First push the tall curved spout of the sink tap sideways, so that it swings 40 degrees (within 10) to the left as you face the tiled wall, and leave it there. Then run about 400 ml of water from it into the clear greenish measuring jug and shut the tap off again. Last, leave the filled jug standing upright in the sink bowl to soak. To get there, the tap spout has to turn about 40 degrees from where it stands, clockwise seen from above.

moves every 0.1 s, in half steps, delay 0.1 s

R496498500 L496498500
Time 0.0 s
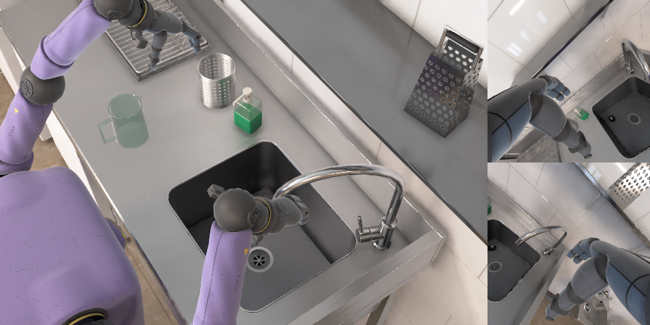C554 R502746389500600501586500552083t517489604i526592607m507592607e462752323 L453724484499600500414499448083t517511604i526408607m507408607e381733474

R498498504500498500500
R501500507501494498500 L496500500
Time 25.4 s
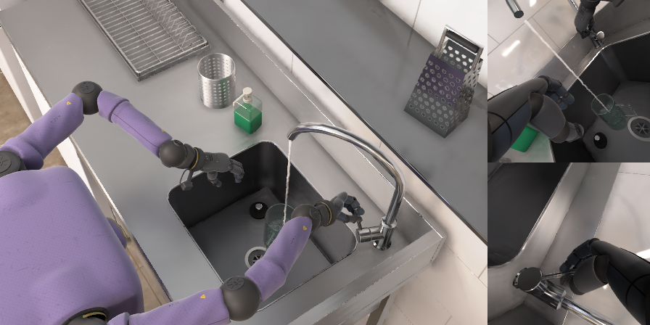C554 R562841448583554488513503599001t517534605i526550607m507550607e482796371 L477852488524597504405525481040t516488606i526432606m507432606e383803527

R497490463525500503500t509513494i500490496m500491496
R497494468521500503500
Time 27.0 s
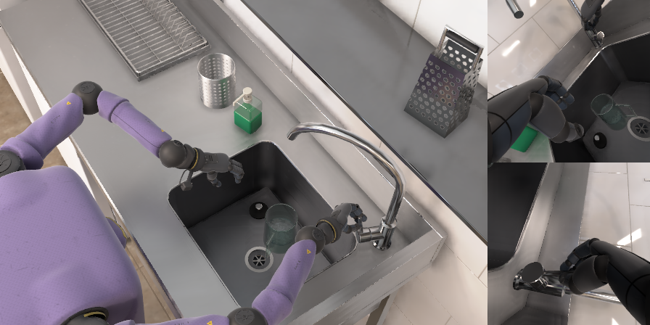C554 R562840443581558500512483598002t521535604i526553608m507553608e484800358 L477852487524597504405525481040t516488606i526432606m507432606e383803526

hold
R501500483t500504499i500493498m500494498
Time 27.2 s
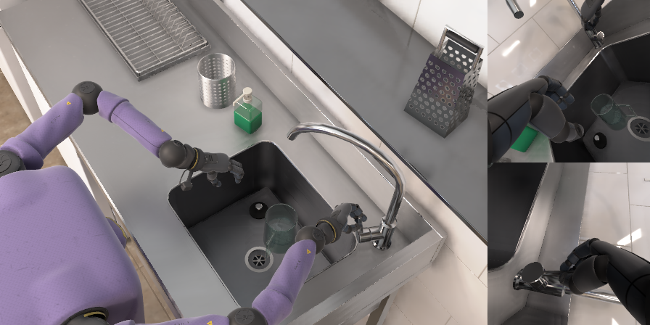C554 R562840443581558500512483598002t520535604i526553608m507553608e484800358 L477852487524597504405525481040t516488606i526432606m507432606e383803526

Rt501500500i500501500m500501500
R499498482t501498500i500502500m500502500
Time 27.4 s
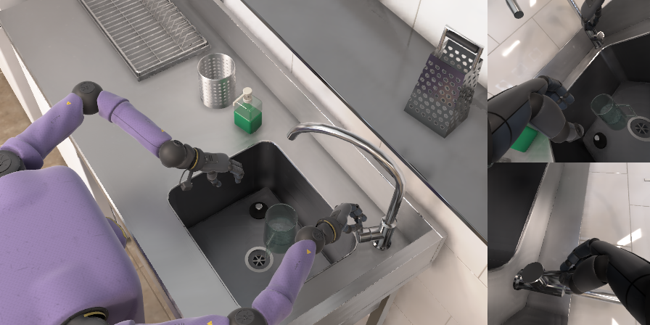C554 R562840443581558500512483598003t520535604i526554608m507554608e485800358 L477852487524597504405525481040t516488606i526432606m507432606e383803526

R499496484t500495500i500503499m500503499
R495494491t499488500i500507498m500507498
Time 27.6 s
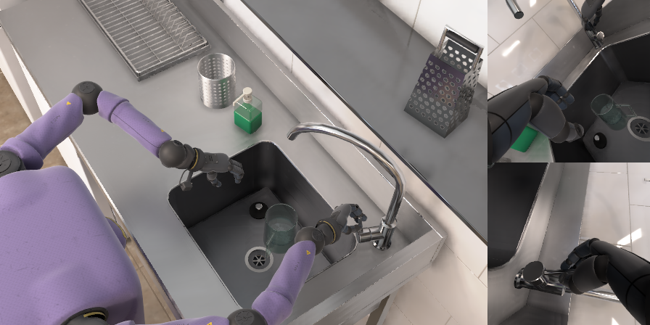C554 R562840442581558500512484598009t521534604i526558609m507558609e485800357 L477852487524597505405525481040t516488606i526432606m507432606e383803526

R488490497498502499500t498476501i500518497m500518497 L498498499
R472478503496502500500t497477501i500521496m500519496
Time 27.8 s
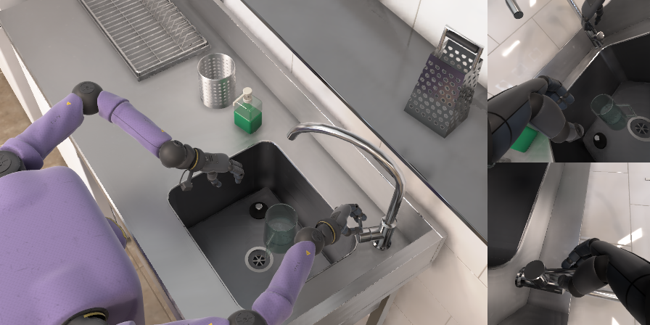C554 R561839441581558499513484598024t520525605i526564607m507564607e485799357 L477852487524597505405525481040t516488606i526432606m507432606e383803526

R456468510491502500500t497482501i500513498m500514498
R442458506495502506500i500503500m500503500
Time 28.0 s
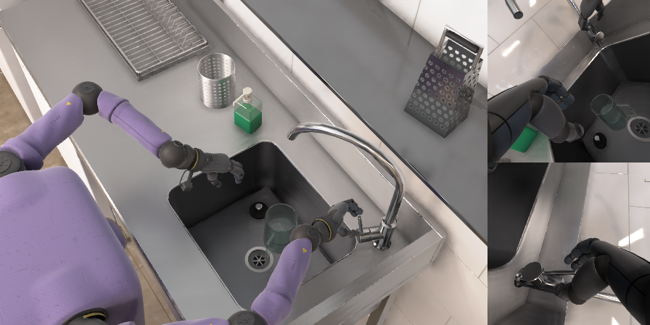C554 R558837442581558497513486598047t518513606i526575606m507575606e485798356 L477852487524597505405525481040t516488606i526432606m507432606e383803526

R432448495502506514500i500498501m500498501e497454474
R430444481510510522500i500497501m500497501
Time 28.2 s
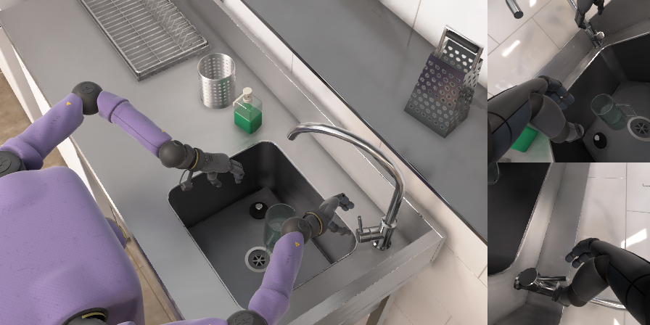C554 R551833442579561495515488598054t517507606i526577606m507577606e485795355 L477852487524597505405525481040t516488606i526432606m507432606e383803526

R434448471514512526500t500499500
R444456469515512525500
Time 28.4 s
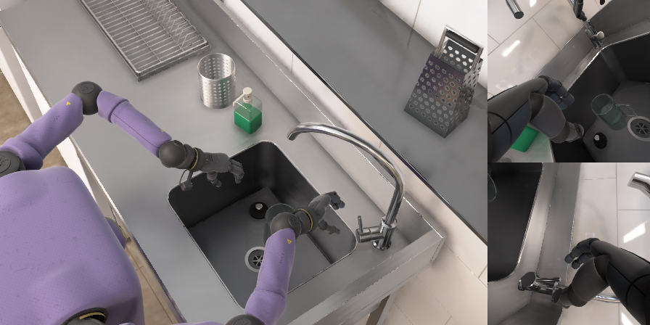C554 R542826439572570495522485596053t517506606i526575606m507575606e484788348 L477852487524597505405525481040t516488606i526432606m507432606e383803526

R455462474514510522500
R465470481509508518500
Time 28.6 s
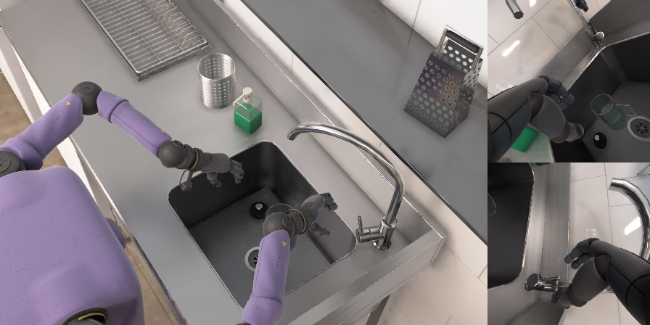C554 R538823437567574496525482595053t517506606i526575606m507575606e484787345 L477852487524597505405525481040t516488606i526432606m507432606e383803526

R476480489506504511500
R485488493504502506500
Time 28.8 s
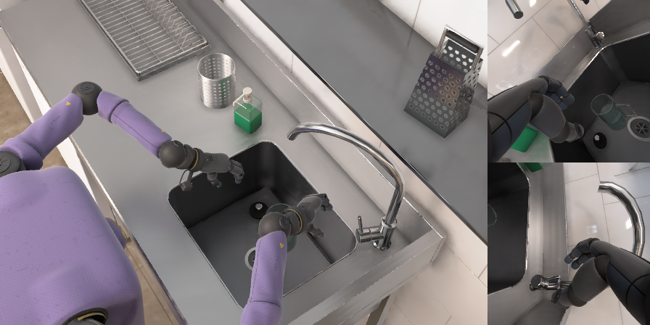C554 R534820435562579497529481594053t517506606i526574606m507574606e483785341 L477852487524597505405525481040t516488606i526432606m507432606e383803526

hold
hold
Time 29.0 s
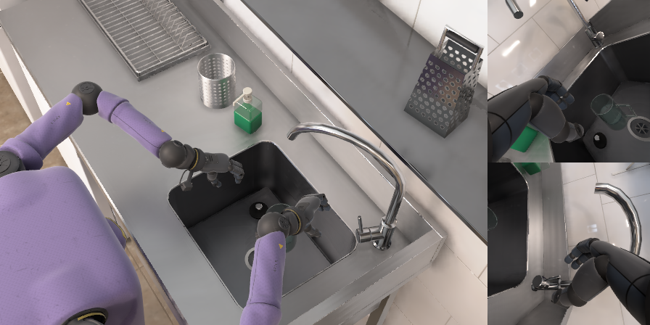C554 R533820434561579497530480593053t517506606i526574606m507574606e483785341 L477852487524597505405525481040t516488606i526432606m507432606e383803526

hold
hold
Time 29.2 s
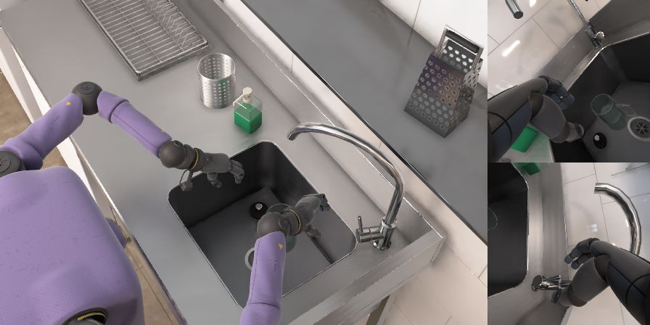C554 R534820434561579497530480593053t517506606i526574606m507574606e483785341 L477852487524597505405525481040t516488606i526432606m507432606e383803526

hold
R498496504
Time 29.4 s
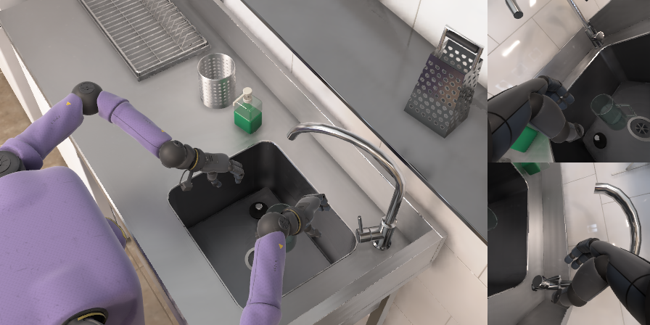C554 R534820434561579497530480593053t517506606i526574606m507574606e483785341 L477852487524597505405525481040t516488606i526432606m507432606e383803526

hold
R497498501
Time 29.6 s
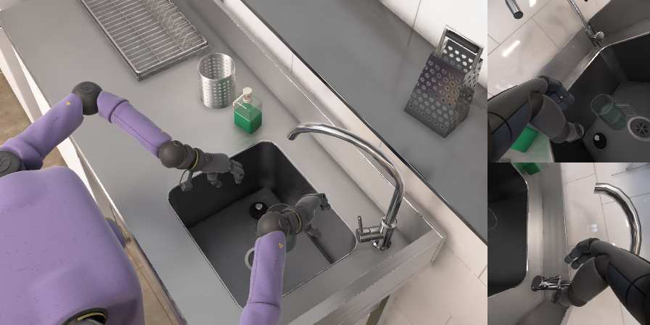C554 R534819435561579497530480593053t517506606i526574606m507574606e483785341 L477852487524597505405525481040t516488606i526432606m507432606e383803526

hold
hold
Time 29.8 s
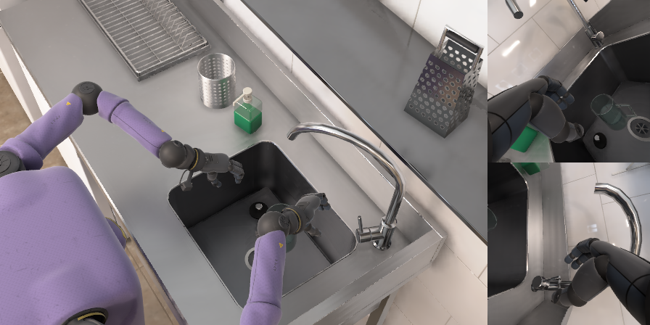C554 R534820435561579497530480593053t517506606i526574606m507574606e483785341 L477852487524597505405525481040t516488606i526432606m507432606e383803526

hold
hold
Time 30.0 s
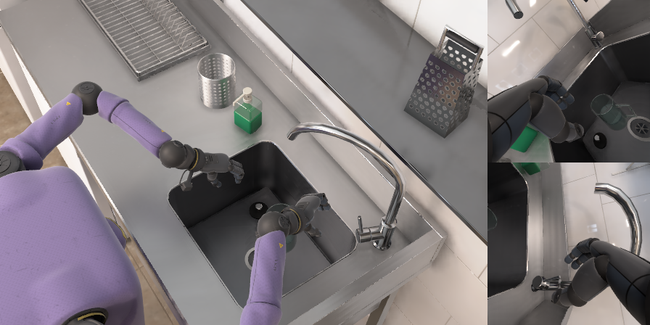C554 R534820435561579497530480593053t517506606i526574606m507574606e483785341 L477852487524597505405525481040t516488606i526432606m507432606e383803526

hold
hold
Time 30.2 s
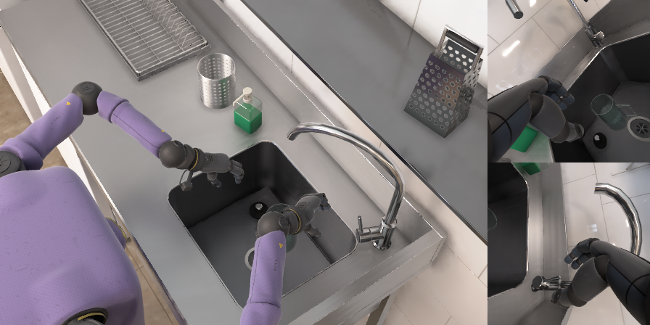C554 R534820435561579497530480593053t517506606i526574606m507574606e483785341 L477852487524597505405525481040t516488606i526432606m507432606e383803526

hold
hold
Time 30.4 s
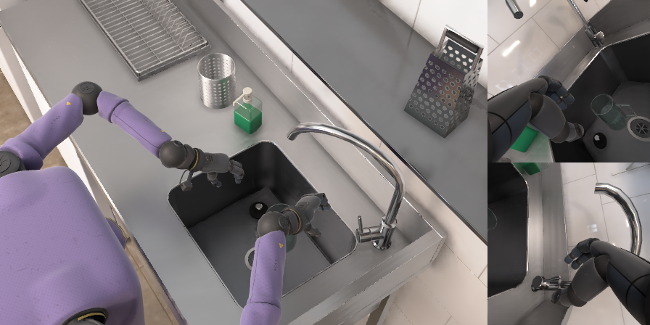C554 R534820435561579497530480593053t517506606i526574606m507574606e483785341 L477852487524597505405525481040t516488606i526432606m507432606e383803526

hold
hold
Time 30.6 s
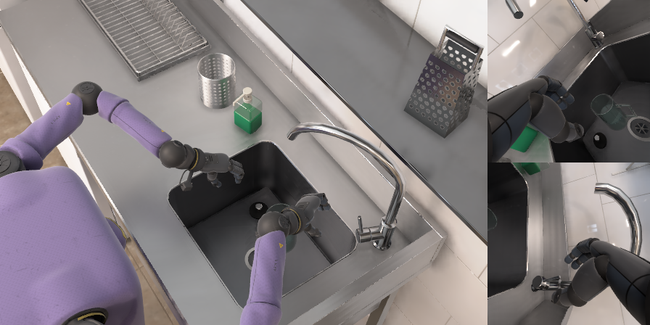C554 R534820435561579497530480593053t517506606i526574606m507574606e483785341 L477852487524597505405525481040t516488606i526432606m507432606e383803526

hold
hold
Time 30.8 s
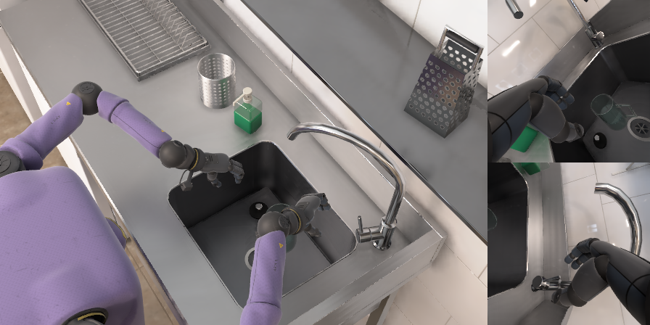C554 R534820435561579497530480593053t517506606i526574606m507574606e483785341 L477852487524597505405525481040t516488606i526432606m507432606e383803526

hold
hold
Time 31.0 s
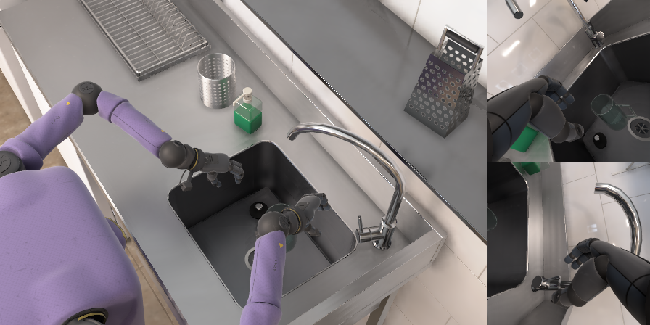C554 R534820435561579497530480593053t517506606i526574606m507574606e483785341 L477852487524597505405525481040t516488606i526432606m507432606e383803526

done
